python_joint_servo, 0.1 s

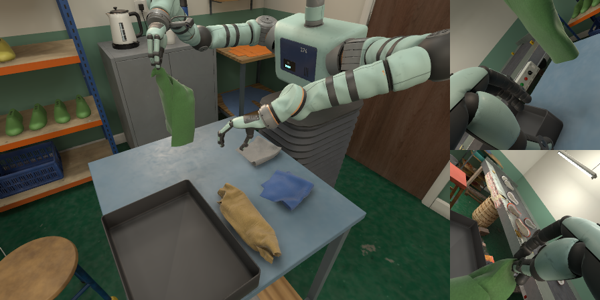R joints 94 28 -32 64 -129 77 153, 659 26 355, 23 30 -93, 56 74 38, 0, tips 13 42 103, 18 54 105, 4 33 102. L joints 110 86 -113 121 36 -23 84, 542 209 165, 30 -17 -94, -81 47 -34, 45, tips 13 -10 105, 18 -68 105, 3 -68 106. Torso joints 202. Base. Camera 854 686 576, -41 -68 -60, -85 52 -1
right.servo_j([1.641, 0.497, -0.557, 1.123, -2.249, 1.342, 2.662])
right.gripper.move(0.000)
right.move_thumb(0.013, 0.042, 0.103)
right.move_index(0.018, 0.054, 0.105)
right.move_middle(0.004, 0.033, 0.102)
left.servo_j([1.925, 1.497, -1.975, 2.117, 0.622, -0.394, 1.465])
left.gripper.move(0.045)
left.move_thumb(0.013, -0.010, 0.105)
left.move_index(0.018, -0.068, 0.105)
left.move_middle(0.003, -0.068, 0.106)
torso.move(0.202)
base.move(0.000, 0.000, 0.000)

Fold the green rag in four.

right.servo_j([1.641, 0.552, -0.535, 1.176, -2.171, 1.403, 2.587])
right.move_thumb(0.015, 0.062, 0.093)
right.move_index(0.017, 0.041, 0.100)
right.move_middle(0.004, 0.030, 0.101)
left.servo_j([1.929, 1.499, -1.974, 2.125, 0.624, -0.403, 1.468])
left.move_middle(0.004, -0.068, 0.106)
base.move(0.000, 0.000, -0.001)
